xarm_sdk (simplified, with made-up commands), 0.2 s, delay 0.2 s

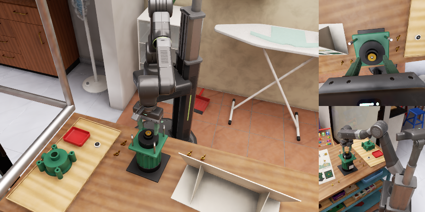R 301 515 239, 0 0 -100, 70 -71 0, 60. Base. Camera 553 1203 1037, -29 -68 -67, -92 38 2
arm.set_servo_cartesian([301.2, 514.7, 238.6, -179.9, -0.1, 44.6])
arm.set_gripper_position(462)
base.move(0.0, 0.0, 0.0)

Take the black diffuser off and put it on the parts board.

arm.set_servo_cartesian([301.4, 514.5, 221.9, -179.8, -0.1, 44.6])
base.move(0.0, -0.1, 0.0)
